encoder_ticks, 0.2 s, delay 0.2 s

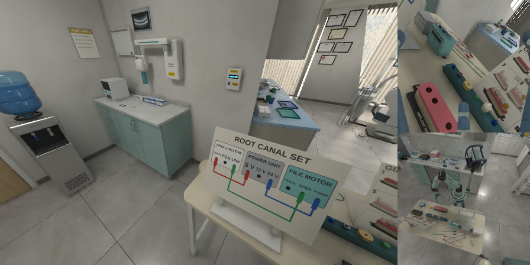R joints 99 32 120 69 106 -67, 142 -347 1096, 96 29 -7, 29 -96 0, 142, tips 0 -82 147, 71 41 147, -71 41 147. Torso joints 250. Base. Camera 63 216 1521, 85 7 -52, 8 -100 0
3178,2409,3419,2829,3254,1289,142,0,-82,147,71,41,147,-71,41,147,250,0,0,2048

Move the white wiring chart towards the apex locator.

3179,2409,3419,2829,3255,1288,142,0,-82,147,71,41,147,-71,41,147,250,9,-50,2101
